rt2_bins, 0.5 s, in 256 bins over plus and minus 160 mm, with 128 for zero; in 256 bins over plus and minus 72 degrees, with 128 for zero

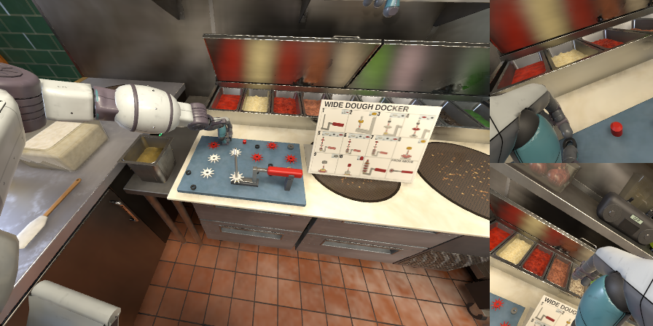R 682 -125 1461, 0 0 -100, 100 0 0, 119, tips 21 -14 152, 30 130 154, 6 130 155. L 800 267 922, 6 -28 -96, -100 -7 -4, 6, tips 24 -38 132, 27 -74 135, 9 -55 90. Base. Head 14 48. Camera 155 20 1501, 65 17 -74, 25 -97 0

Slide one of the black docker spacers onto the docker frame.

0 128 128 128 128 128 128 0 128 128 128 128 128 128 128 128 128 83 107 187 127 127 121 255 129 124 127 129 132 127 128 128 123 128 128 128 128 128
